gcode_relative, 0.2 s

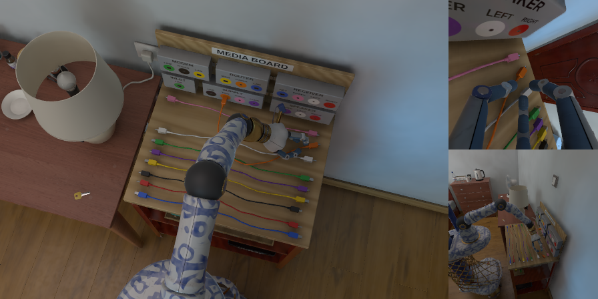R 636 -274 829, 11 -77 -63, -81 -44 40, 24, tips 0 -20 147, 17 10 146, -17 10 147. Base. Camera 92 -105 2248, 33 4 -94, 12 -99 0

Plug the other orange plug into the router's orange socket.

G91 G1 X6.9 Y-21.5 Z-5.3 A-0.3 B1.5 C0.7 S24.0
